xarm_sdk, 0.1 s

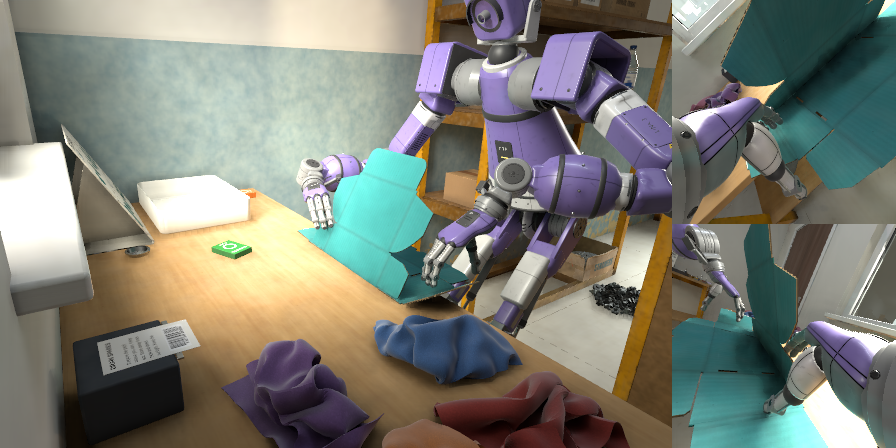R 498 -155 782, 6 58 -81, 48 70 53, 82, tips 16 -1 124, 21 95 125, 4 96 125, -13 97 122. L 412 193 777, 0 0 -100, -98 21 0, 96, tips 15 11 123, 21 -106 123, 4 -107 124, -13 -106 121. Base. Camera 1041 740 1155, -50 -80 -33, -85 53 2
right.set_servo_cartesian([497.9, -154.9, 782.4, 147.0, -13.7, 154.3])
right.set_gripper_position(729)
right.move_thumb(16.3, -1.4, 124.5)
right.move_index(20.7, 95.5, 125.4)
right.move_middle(4.0, 96.4, 125.3)
right.move_ring(-12.7, 97.3, 122.0)
left.set_servo_cartesian([411.6, 192.7, 776.6, 179.9, 0.2, -102.2])
left.set_gripper_position(850)
left.move_thumb(15.4, 11.1, 123.0)
left.move_index(21.1, -106.2, 123.4)
left.move_middle(4.3, -106.7, 124.4)
left.move_ring(-12.8, -106.3, 121.4)
base.move(0.0, 0.0, 0.0)

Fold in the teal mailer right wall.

right.set_servo_cartesian([496.7, -153.6, 775.4, 146.9, -13.4, 154.7])
right.set_gripper_position(786)
right.move_thumb(9.8, -9.9, 122.5)
right.move_index(20.9, 92.3, 125.7)
right.move_middle(4.1, 96.2, 125.3)
right.move_ring(-12.6, 96.7, 121.9)
left.set_servo_cartesian([450.7, 218.5, 786.1, 179.6, 0.1, -107.5])
left.set_gripper_position(781)
left.move_thumb(14.9, 3.4, 124.4)
left.move_index(21.1, -97.5, 125.4)
left.move_middle(4.3, -96.1, 125.3)
left.move_ring(-12.8, -97.9, 121.4)
base.move(0.1, 0.1, 0.0)
